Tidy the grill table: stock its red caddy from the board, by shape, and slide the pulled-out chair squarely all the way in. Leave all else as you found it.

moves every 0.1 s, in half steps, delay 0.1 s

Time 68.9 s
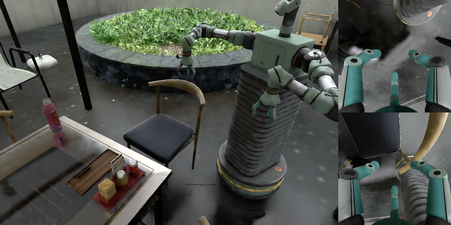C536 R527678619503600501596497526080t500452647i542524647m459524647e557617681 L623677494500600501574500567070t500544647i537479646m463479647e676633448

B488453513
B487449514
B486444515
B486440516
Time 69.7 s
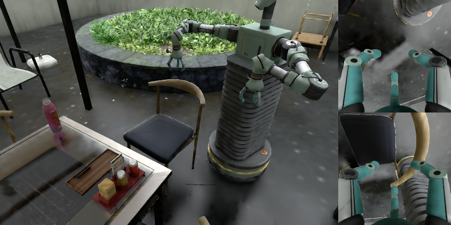C536 R509678651503600501594497535080t500452647i542524647m459524647e535617714 L616677534500600501568500573070t500544647i537479646m463479647e672633491

B482426520
B482425521
B481424521
B481423521
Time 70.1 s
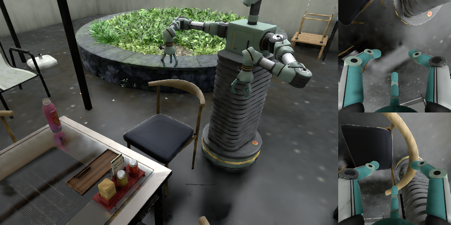C536 R496678671503600501592497540080t500452647i542524647m459524647e518617735 L609677560500600500564500577070t500544647i537479646m463479647e668633520

B481422521
B482422521
B482423521
B482425520
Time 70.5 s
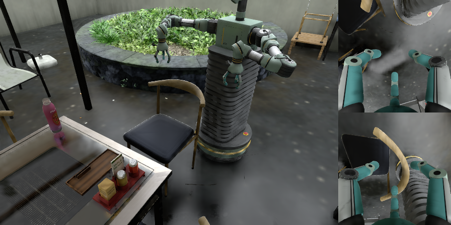C536 R479678693503600501589497546080t500452647i542524647m459524647e495617761 L599677590500600500559500581070t500544647i537479646m463479647e660633558

B482427520
B483428519
B483430519
B484433518
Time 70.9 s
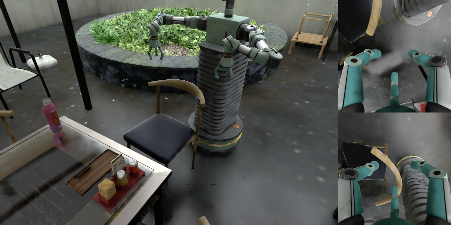C536 R466678709503600502587497550080t500452647i542524647m459524647e481617775 L591677612500600500555500584070t500544647i537479646m463479647e654634579

B484437517
B485440516
B486444515
B488448514
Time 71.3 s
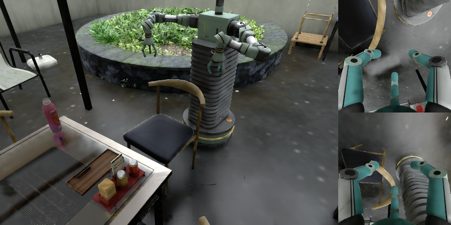C536 R451678726503600502584497555080t500452647i542524647m459524647e460617794 L581677635500600500550500586070t500544647i537479646m463479647e645634609

B489453513
B489458512
B490463510
B492468509
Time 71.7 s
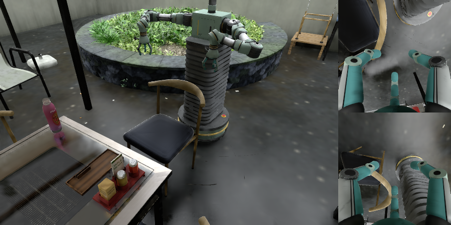C536 R441678735503600502582497557080t500452647i542524647m459524647e447617804 L574677649500600500548500588070t500544647i537479646m463479647e639634625

B494473507
B495479506
B496485504
B497491503
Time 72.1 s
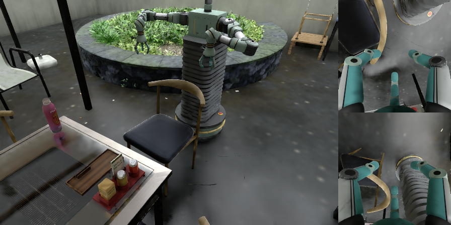C536 R436678740503600502581497559080t500452647i542524647m459524647e442617808 L570677656500600500546500589070t500544647i537479646m463479647e635634632

hold
hold
hold
hold
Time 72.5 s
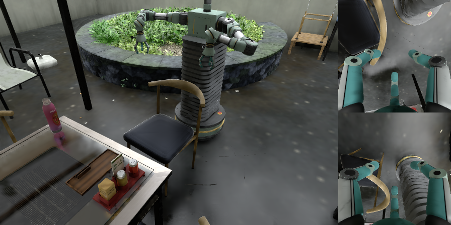C536 R436678740503600502581497559080t500452647i542524647m459524647e440617810 L570677657500600500546500589070t500544647i537479646m463479647e635634635

hold
hold
hold
hold
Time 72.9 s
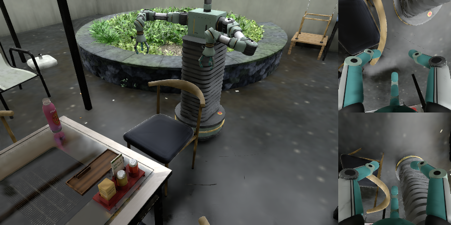C536 R435678741503600502581497559080t500452647i542524647m459524647e440617810 L570677657500600500546500589070t500544647i537479646m463479647e635633635

hold
R502498501
R502506501e498510494 L502508501e498512501
R502522501e498524494 L502522501e498526501
R502542501e498542494 L502542501e498544501
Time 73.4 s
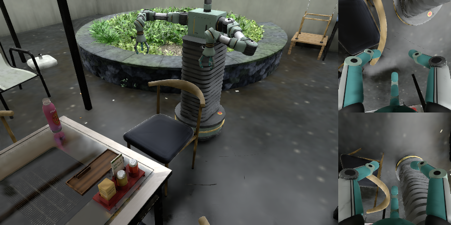C536 R435679741503600502581497559080t500452647i542524647m459524647e440617810 L570678657500600500546500589070t500544647i537479646m463479647e635634635

R502560501e498556494 L502560501e498560501
R502568499e498566494 L502568501e498570501
R502566499e498568494 L502568501e498570501
R502564501e498566494 L502564501e498568501
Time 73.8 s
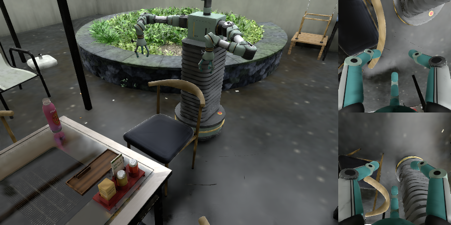C536 R435689741503600502581497559080t500452647i542524647m459524647e440627810 L570688657500600500546500589070t500544647i537479646m463479647e635644635

R502558501e499562496 L502558501e498562499
R502558501e499562496 L502558501e498562499
R502558501e499564496 L502560499e498564499
R502554501e499564496 L500556500e498562499
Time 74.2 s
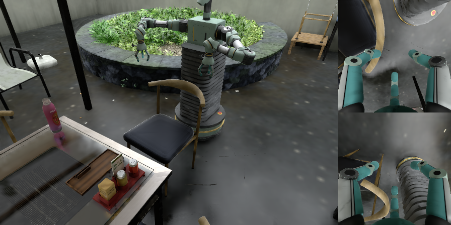C536 R435698741503600502581497559080t500452647i542524647m459524647e440636810 L570697657500600500546500589070t500544647i537479646m463479647e635653635

R502544501e499556496 L500546500e495552497
Le493532498
hold
L502502501
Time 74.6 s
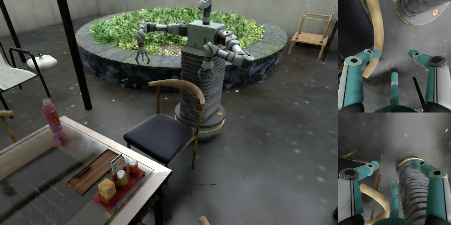C536 R435704741503600502581497559080t500452647i542524647m459524647e440642810 L570703657500600500546500589070t500544647i537479646m463479647e635659635

hold
hold
R511502495500496500500t500497500i503502500m497502500 L508516498501502502500t500494499i496502500m504502500
R519502488500492500500 L515532493499502504500
R532504480500488500500 L524556489498504507500t500494500i496502500m504502500
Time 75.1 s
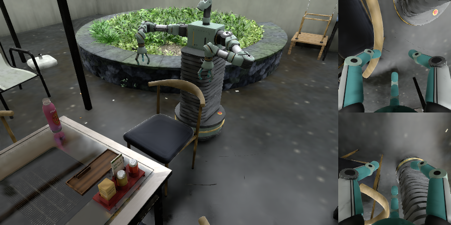C536 R436704740503600502580497559082t500451647i543525647m457525647e440643809 L570704657499600500546500589066t500540647i536479647m464479647e636661635

R542504473500486500500 L531576484499504511500t500496500i496502500m504502500
R551506468498482501500 L538600480498506513500t500496500i496502500m504502500e578590549
R555506462498480501500 L541616477496508516500t500495500i496502500m504503500e591602564
R564508457498476501500 L541630475495510518500t500495500i496503500m504503500e594600576
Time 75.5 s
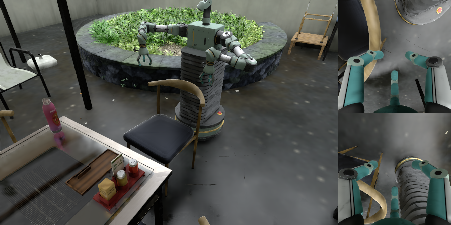C536 R442705736503600502576497565086t500450647i544526647m456525647e439643805 L574715655494600500548502588055t500535646i531482647m469482647e646672641

R571510451498474501500 L539638476494512521500t500495500i496503500m504502500
R578512447498470501500 L532644480492514523500t500495500i496502500m504502500
R582512446498470501500 L522648483489516524500t500495500i496502500m504502500
R583512443498468501500 L509650489485518527500t500495500i496502500m504502500
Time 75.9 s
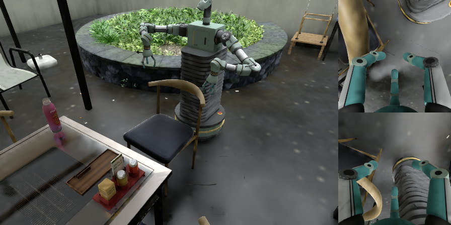C536 R452707729502600501566498575086t500450647i544526647m456526647e438644796 L578736651484599499552509585044t500528646i527485647m473485647e659685653

R586512445498468501500 L494650495483520528500t500495500i496502500m504502500
R585512443498468501500 L478646503480520531500t500495500i496502500m504502500
R585512443498468501500 L462642507478522532500t500495500i496502500m504503500
R583512443500468500500 L446636514476522530500t500495500i496503500m504503500
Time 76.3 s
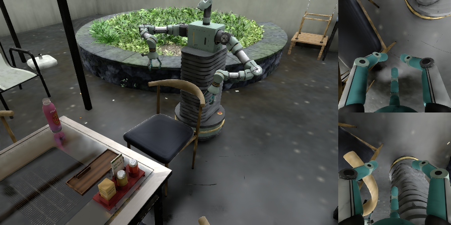C536 R464709720501600501553499585086t500450647i544526647m456526647e438645783 L577758650470595494558523578032t500522646i522487647m478487647e664696664

R584512445500468500500 L431630519471524530500t500495500i496503500m504503500
R584512445500468500500 L418624525469524530500t500495500i496503500m504502500
R584514445498468501500 L408616528467524529500t500495500i496502500m504502500
R584512445498468501500 L402612528464524528500t500495500i495502500m505502500
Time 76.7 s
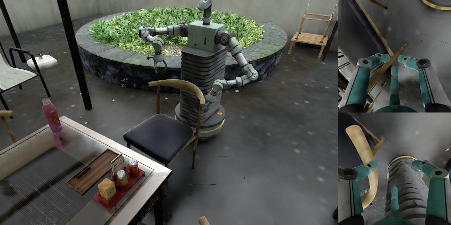C536 R474711713501600501540498592086t500450647i544526647m456526647e439646773 L568775651456589487561540568022t500516646i518490647m482490647e661706672

R584512445498468501500 L397608527464524526500t500495500i495502500m505502500
R578510447498470501500 L396606523461522524500t500495500i495503500m505503500
R571510453498472501500 L399604518461522522500t500495500i496503500m505503500
R562510458498476501500 L408598513462520520500t500495500i495503500m505503500
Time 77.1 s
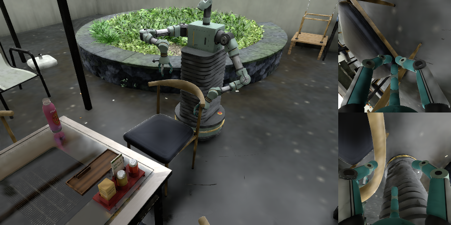C536 R488713703500600501523499597086t500450647i544526647m456526647e444648755 L552794654441578477561561550009t500509647i512493647m488493647e648723686

R556508464500478500500 L419590510465518517500t500496500i495503500m505503500
R547506469500482500500 L437574507471516513500i495503500m505503500
R539504476500486500500 L453558504476512509500i495503499m505503499
R528502483498490501500 L469538501t500495498i495503497m505503497
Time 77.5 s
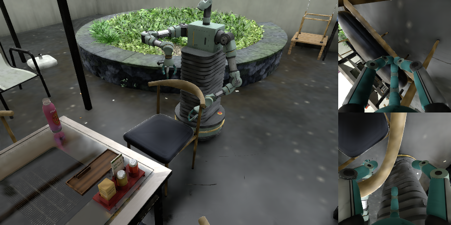C536 R495715698500600501513499599086t500450647i544526647m456526647e447650748 L541806655433568471560573534001t500506647i508495648m492495648e638729693

R518500490 L482522501490504503500t500494497i494504496m506504496
hold
L496502501498502501500
hold
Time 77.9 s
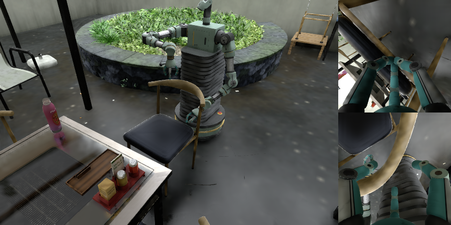C536 R499715695500600500508500600086t500450647i544526647m456526647e449650744 L537811655430565468559576527000t500505647i507496647m493495647e631732696

hold
hold
Lt500496498i495503497m505503497
hold
hold
Li495503497
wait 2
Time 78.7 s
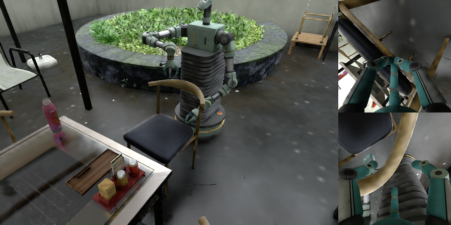C536 R499715695500600500508500600086t500450647i544526647m456526647e449650744 L537811655430564469559576526000t500506647i507495647m493495647e631732696

R501514502t500508500i493496500m507496500 L493496492
R502530501t500512500i490494500m510494500 L486496481
R502552501t500512500i490494500m510494500 L479496471
R504568501t500512500i489494500m511494500 L475498466i496502497m504503497
R504574501t500512500i489494500m511494500 L474498464
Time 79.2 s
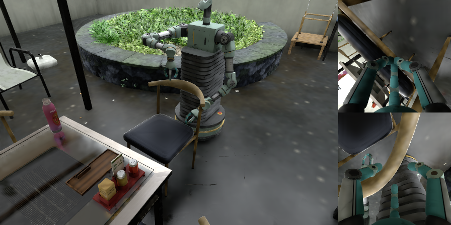C536 R499720695500600500508500600063t500462647i535520647m465520647e450653744 L535811653430564469559577526000t500506647i507495647m493495647e629731694

R505574503t500512500i489494500m511494500 L474498464
R505564503t500512500i489494500m511494500 L477496465t500497498
R503550503500500500500t500501499i497498499m503498499 L483496472m504503498
R501536504t500510495i492493495m508493495 L487496479t500497498
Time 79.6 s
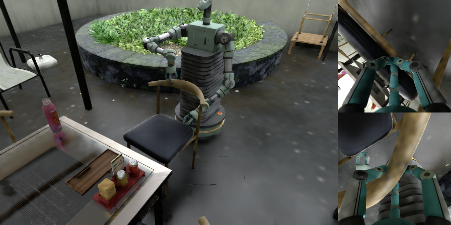C536 R499730695500600500508500600040t500471648i523515647m477516647e451662745 L531811647430564469559577526000t500505647i507495647m493495647e624730689

Rt500520491i484486490m516487490 Lm504502498
Rt500526488i479484487m521484487
Rt500526488i483485489m517485489 Lt500496498m502501498
Rt500524490i489485492m511485492 Lt500497498m502500498
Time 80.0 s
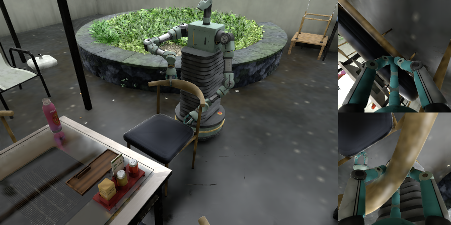C536 R500734695500600499508501600028t500472646i513513643m487513643e451665745 L531811646430564469559576526000t500507647i508496647m495496646e622730688

Ri492484493m508483493
Ri493483493 Lm501500499
Ri493482492m508482492 Lt500497498m501499499 B504499500
B510498501
R499500502t500524489i494482493m507482492 Lt500497498 B519497502
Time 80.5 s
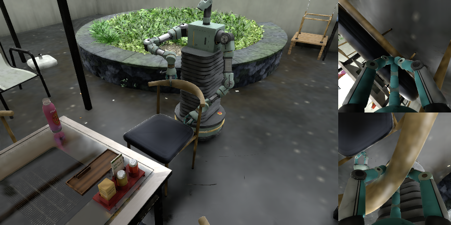C536 R500734695500600499508501600028t500472646i513513643m486513643e450666744 L531811646430564468559577526000t500508647i508496646m496498645e622730687

B526496503
Ri496481493m506481492 Lt500496498m499496500 B534494504
L487496485t500497498i495501498 B541493505
Rt500524489i498480494m505481493 B547492506
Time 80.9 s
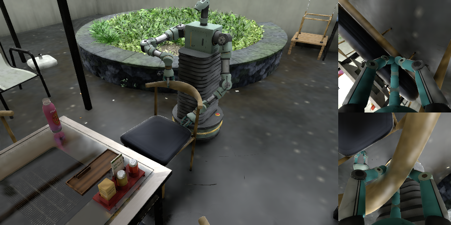C536 R493734687500600500507500600028t500472646i513513643m486513643e444666737 L524812638431564468558577527000t500509647i508496646m496498645e616730682

Lm499496500 B552491507
Ri499480494m504480493 Lt500497498m499495500 B556491507
B560490508
Ri500479495m503480494 Lt500498498 B563490508
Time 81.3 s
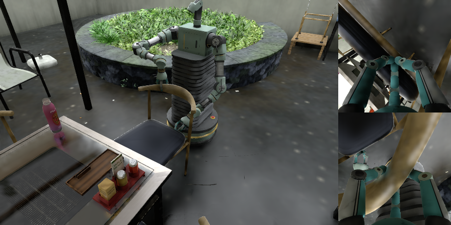C536 R477734669500600500505500600028t500472646i513513643m485513643e426665716 L508811620431564467558576528000t500509646i508496646m496498644e598730664

B565489508
Li496501498 B565489508
Lm498495501 B565489508
B564489508
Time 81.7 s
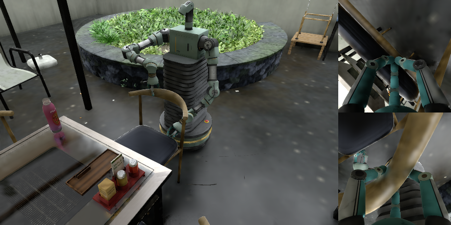C536 R459734648501600500503500600028t500472646i513513643m485513644e407665694 L492812600432565465557576530000t500509645i508496646m496498644e580730646

Lt500498499 B562489508
B559490507
Lm498495501 B555491507
R493500496 B550492506
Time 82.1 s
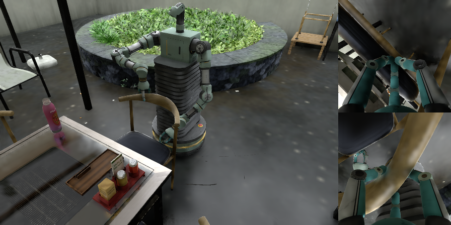C536 R444734629501600500501500600028t500472646i513513643m485513644e391665674 L477812582433565464557576531000t500509645i508496646m496498644e565730629

B544492506
B538493505
B531495504
Rt500525488i501479495m504480493 B524496503
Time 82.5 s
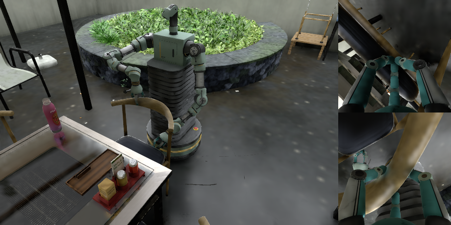C536 R434734616501600500499500600028t500472646i513513643m485513644e380665661 L468812569433565463556576532000t500509645i508496646m496497644e555730618

B516497502
Li497501498 B508499501
hold
hold
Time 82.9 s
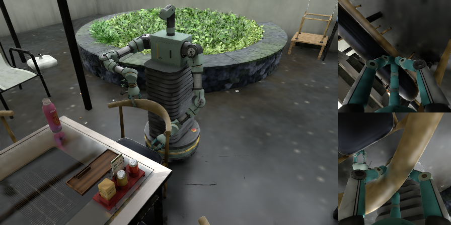C536 R431734613500600500499500600028t500472646i513513643m485513644e378665657 L466812566434565463556576532000t500509645i508496646m496497644e553730615

hold
hold
Lm499495501
hold
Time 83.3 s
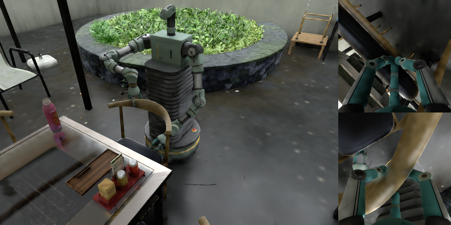C536 R431734612500600500499500600028t500472646i513513643m485512644e378665657 L466811566434565462556576532000t500509645i508496646m495497644e553730615

hold
R501498502500500500500i502480495 L500498500500500500500
hold
hold
R499498502 L498496501 B505500500
